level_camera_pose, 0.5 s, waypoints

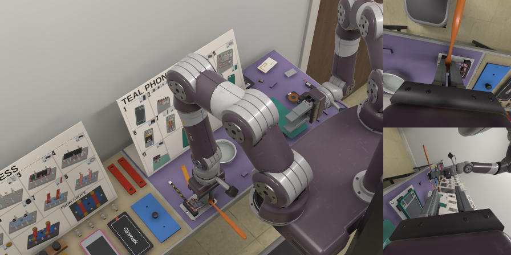R 238 1266 928, -77 1 -64, -1 -100 0, 40. L -11 1364 741, -1 100 1, -77 0 -63, 12. Base. Camera 1401, -3 81 59, 100 4 0
R559816482423501436499400500040 L497841435499600501423500437012 B500500500

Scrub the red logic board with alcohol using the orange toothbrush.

R560817482423500436499400500040 L495842439499600500423500437000 B501500500
